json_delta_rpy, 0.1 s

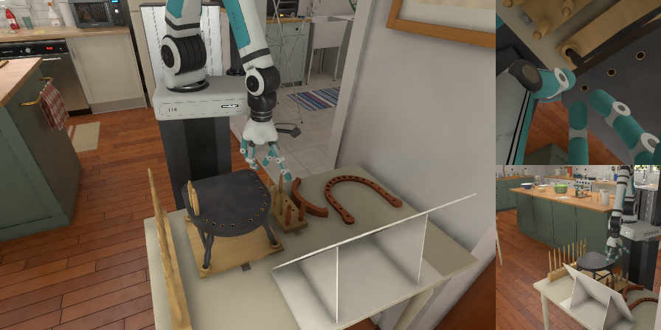R 334 202 195, 0 -1 -100, 22 -97 1, 20, tips 0 -18 146, 112 -37 129, 11 14 147, -11 15 147, -112 -36 130. Base. Camera 996 66 662, -81 12 -58, 15 99 0

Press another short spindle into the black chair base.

{"arm": {"position": {"x": -9.5, "y": 17.1, "z": -11.8}}}
